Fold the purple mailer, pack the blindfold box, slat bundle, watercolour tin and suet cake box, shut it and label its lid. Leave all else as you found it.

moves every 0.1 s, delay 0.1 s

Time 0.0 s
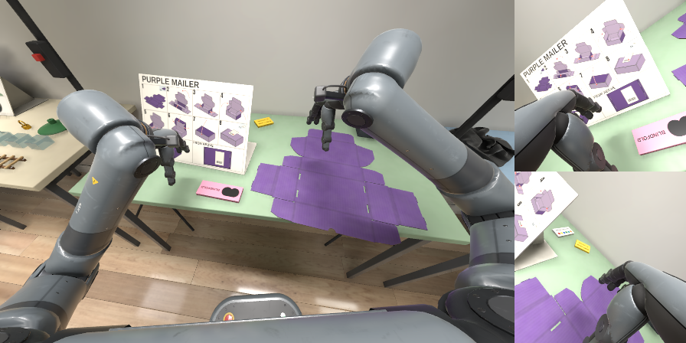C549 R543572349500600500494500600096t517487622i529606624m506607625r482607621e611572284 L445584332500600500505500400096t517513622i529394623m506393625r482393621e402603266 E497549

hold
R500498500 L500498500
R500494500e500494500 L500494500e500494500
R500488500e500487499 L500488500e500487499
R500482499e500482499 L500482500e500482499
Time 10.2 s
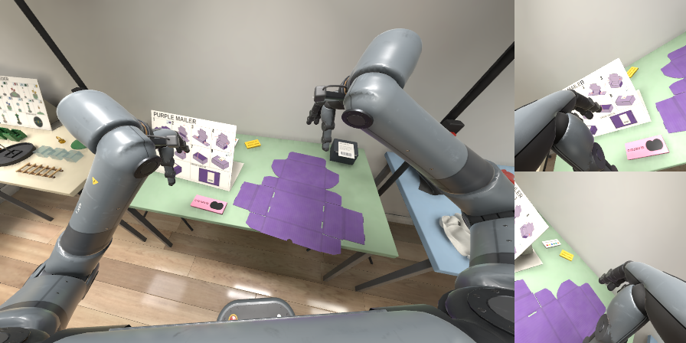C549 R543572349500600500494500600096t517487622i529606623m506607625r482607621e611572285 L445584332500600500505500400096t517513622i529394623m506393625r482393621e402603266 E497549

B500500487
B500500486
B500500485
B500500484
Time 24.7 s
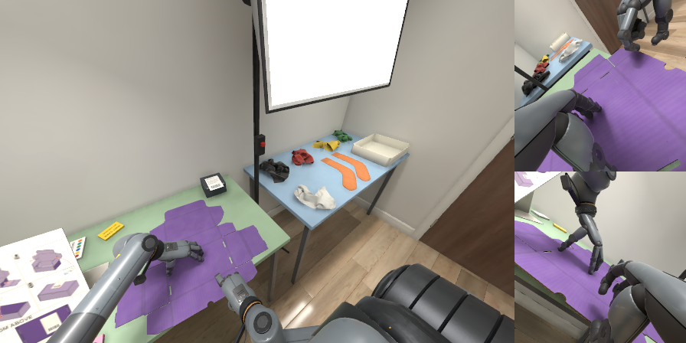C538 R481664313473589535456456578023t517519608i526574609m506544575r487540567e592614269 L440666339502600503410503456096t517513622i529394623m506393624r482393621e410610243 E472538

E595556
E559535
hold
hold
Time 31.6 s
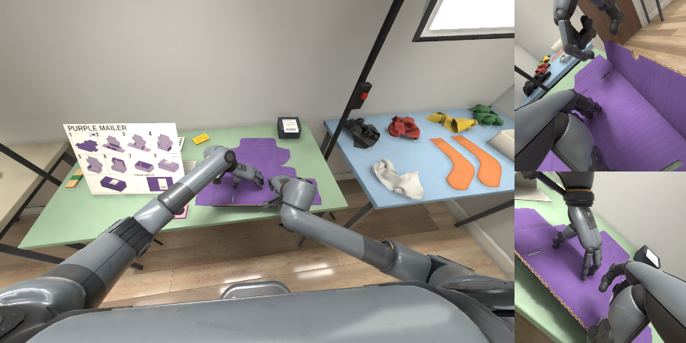C552 R519644333500600501480499598033t517512610i527580611m506544575r487540567e600608260 L490661357503600503400504496096t517511622i529394623m506393624r482393621e424606281 E496552

hold
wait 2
R515499493498490498500t500498503i500502503e522483495
R531495481497481496500t500497504i500503504
R543493473497475494500t500497505i500504506
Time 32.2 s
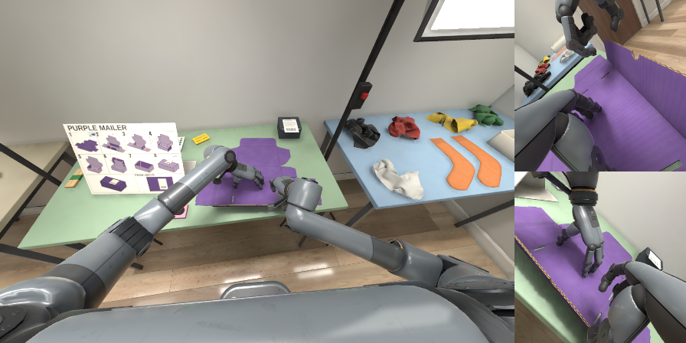C552 R525643328503600500467502594036t517511613i527582614m506544575r487540567e609600257 L491661357503600502400504496096t517511622i529394623m506393624r482393621e424605281 E496552

R544493471496473494500t500498503i500502503
R531496480497480496500t500496505i500503505e530454481 L498521498
R516499491498489498500t500497504e511483484
R503500497499492499500i500502503e489525474
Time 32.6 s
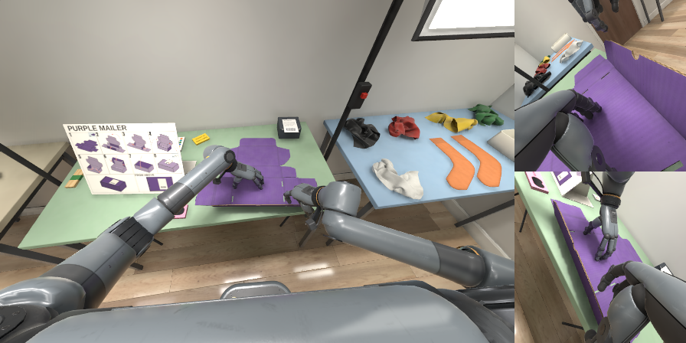C552 R538640319510600499443506582041t517507617i527586619m506544575r487540567e621583251 L490661358504600503400504496096t517511622i529394623m506393625r482393621e423605281 E496552

R503500499499493499500e464560453
R511501497499496498500e445569442
R514503496499496498500e438556450 Lt500497501
R513506496499496499500t500498503i500502503e443538459
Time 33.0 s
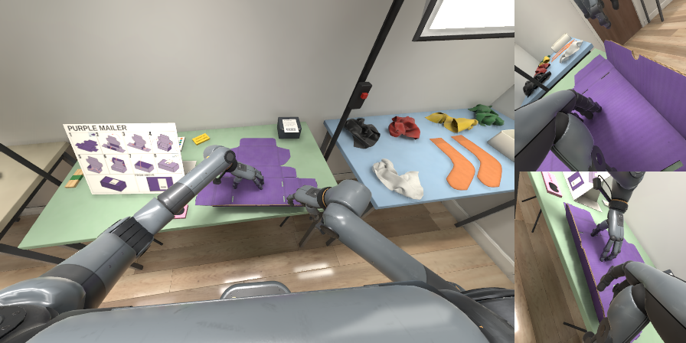C552 R541640317511599500436508576042t517506619i527587621m506544575r487540567e608602233 L490661357503600503400504496096t517511622i529394623m506393625r482393621e424605281 E496552

R518518496501498503500t500497503e465513460
R523529497503499507500t500497503i500503503e488494461 Lt501498500
R521535500504500508500t500498502i500502502
R515536505504501506500t500498501i500502501 Lm500504503
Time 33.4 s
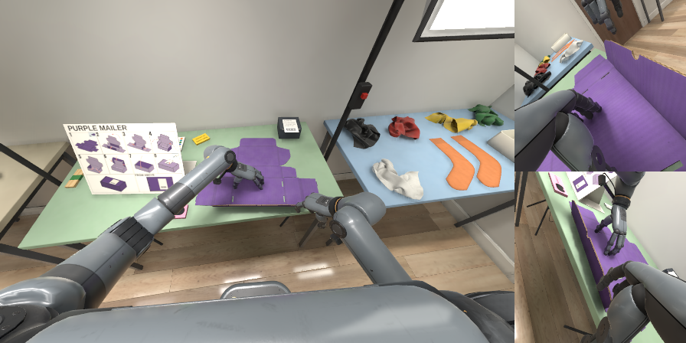C552 R549648314505600503433501574047t517503622i528590624m506544575r487540567e593610215 L490661357503600503400503496096t517511622i529394623m506393625r482393621e424606281 E496552

R511532511503500504500t500497501i500502500 Lt501497501
R510523517502499503500i500502500
R510512523501498502500t500498500
R510504526499496501500t500498500i500502500
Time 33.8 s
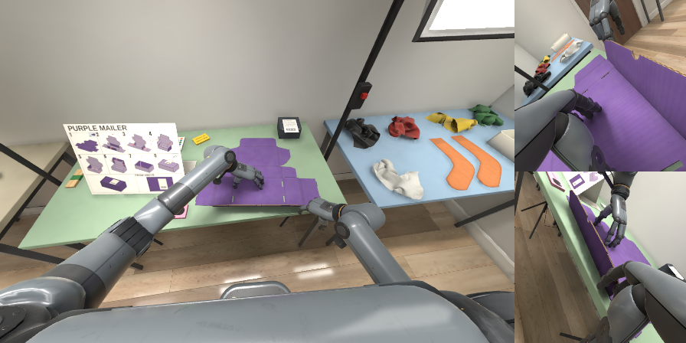C552 R553659319498600507432493573052t516500624i528593625m506544575r487540567e593608213 L490661357503600503400503496096t517510622i529394623m506393625r482393621e424606281 E496552

R507499529498494501500i500502500 Lm500504502
R503496530498492501500t500497500i500503500
R498494530498490501500i500503500
R494493528497489500500t500497500i500504500e507502539
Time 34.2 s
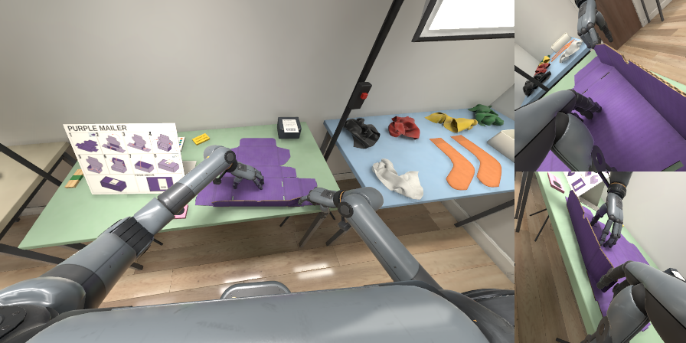C552 R555657331496600505424494564056t516497623i528595625m506544575r487540567e600609230 L490661357503600503400503496096t517510622i529394623m506393624r482393621e424606281 E496552

R489493526496488500500
R485494524495487499500t501497500i501505499 Lt500498500m500503503
R481495521495486499500i501505499
R477498516495487499500t501497500i501506499 Lt500498500
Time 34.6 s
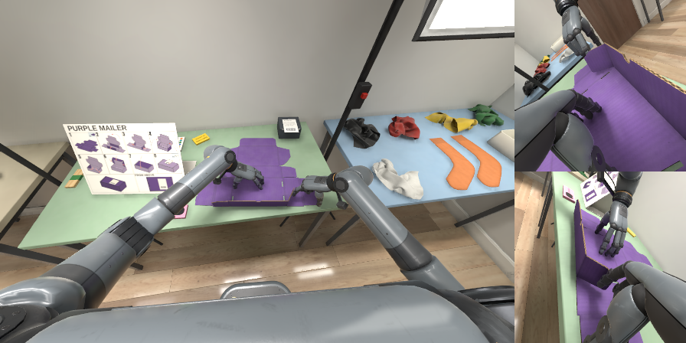C552 R548654340497600498412498548061t517493623i528599625m506544575r487540567e601609248 L490661357503600503400503496096t517510622i529394623m506393624r482393621e424606281 E496552

R475500509495490499500 Lt500497501
R474503502495492499500t500498500i501505499
R476506495495494500500
R479508490496496500500
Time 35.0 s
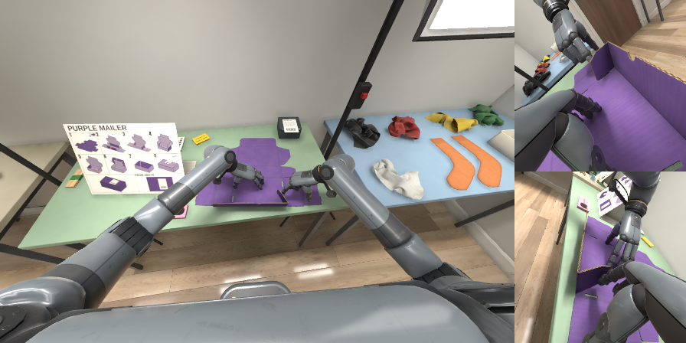C552 R538654339499600491407503536066t517491623i529604624m506544575r487540567e598610258 L490661357503600503400503496096t517510622i529394623m506393624r482393621e424606281 E496552

R484509485
R489510485499499500500i500500499
R494507491i500499500 Lt500498500
Ri500499500 Lm500503504
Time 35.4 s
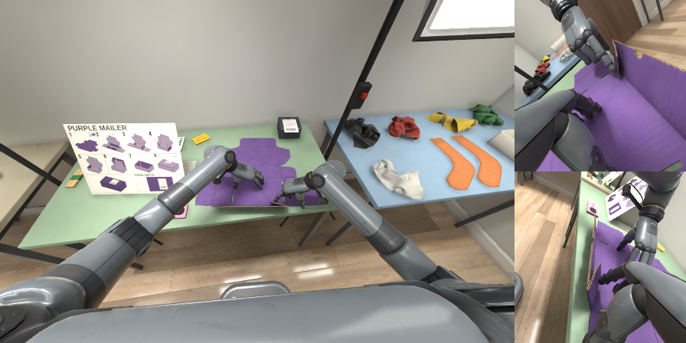C552 R533657333500599489406503534066t517491623i529604624m506544575r487540567e597611255 L490661357503600503400503496096t517510622i529394623m506393624r482393621e424606281 E496552

hold
Ri500499500
Ri500498500
Ri500497501
Ri500495501 Lm500504502
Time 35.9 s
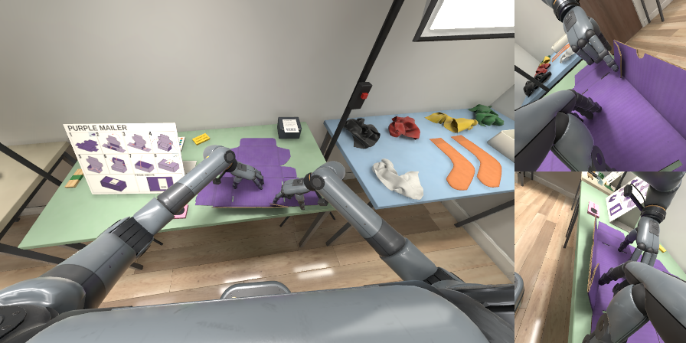C552 R532657333500599490406503534066t517491623i529602624m506544575r487540567e597611255 L490661357504600503400504496096t517510622i529394623m506393625r482393621e424606281 E496552

Ri499494502
R502501506t500502501i499492503
R507499513500501500500
R512496518t500504501i500498501 Lt501498500
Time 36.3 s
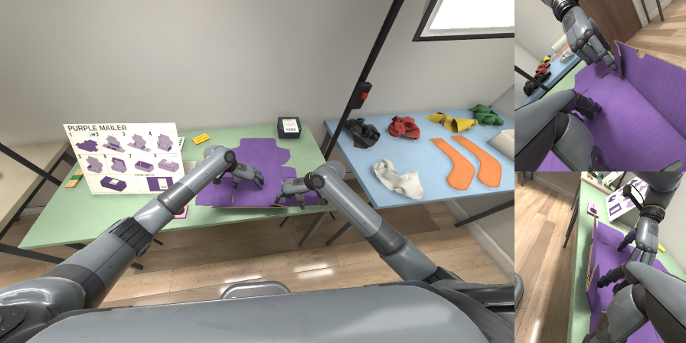C552 R533656335499599490406503535061t517492623i528595627m506544575r487540567e597611256 L490661357503600503400504496096t517510622i529394623m506393625r482393621e424606281 E496552

R515496519501501500500t500512503i500492501m500500499r500500498
R517497517502502500500t500522503i499483501m500500497r500500497
R519498513503504501500t501533501i498470499r500500497 Lm500504502
R521499508503505501500t501525500i499478498m500500497r500500497
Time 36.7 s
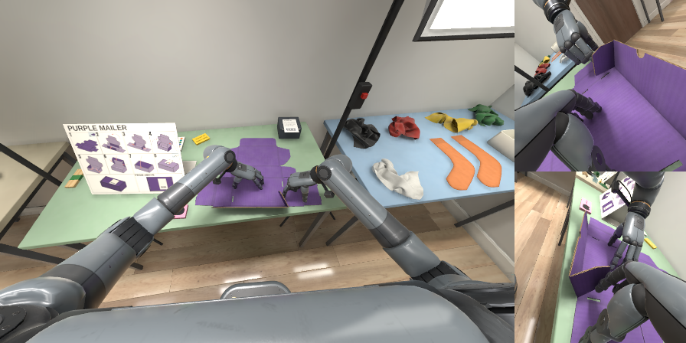C552 R540654341499600493408501538031t517513627i526578628m506544572r487540564e599609257 L490661357503600503400504496096t517510621i529394623m506393625r482393621e424606281 E496552

R522501503503507501500t500481497i502520497m500500503r500500502
R521503502503508501500t499477497i502524498m500500503r500500503 Lm500504502
R518504505501505501500i502517497
R514505512498499501500t499498497i500502499
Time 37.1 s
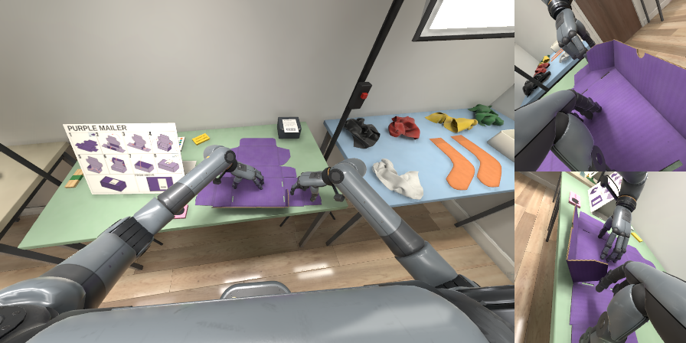C552 R548654341497600497411498546047t517503625i527590626m506544574r487540566e601609251 L490661357503600503400503496096t517510621i529394623m506393624r482393621e424606281 E496552

R511505520495493501500t500501499i500496495
R508505527493488501500t500505495i500495493 Lm500504503
R507505533492485502500t501505494
R505505535493486502500t500505493i500496493
